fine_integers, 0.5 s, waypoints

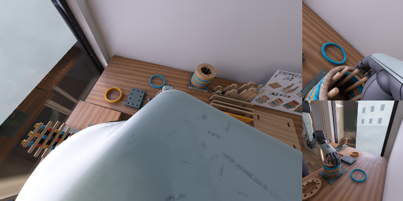R 175 -423 954, -5 -7 -100, 32 -95 5, 115, tips 20 -30 137, 27 136 143, 5 135 145, -16 130 144. Base. Head -57 64. Camera 63 -52 1672, 24 -37 -90, -84 -54 0
17516,-42345,95422,30378,4909,-874,11520,2000,-3019,13734,2738,13573,14317,534,13455,14470,-1583,12975,14388,0,0,0,-9995,11189

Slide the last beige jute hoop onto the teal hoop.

17501,-42316,94154,30366,4907,-878,11520,2003,-3108,13736,2744,13716,14254,534,13570,14423,-1589,12958,14400,-1,1,-2,-9992,11189
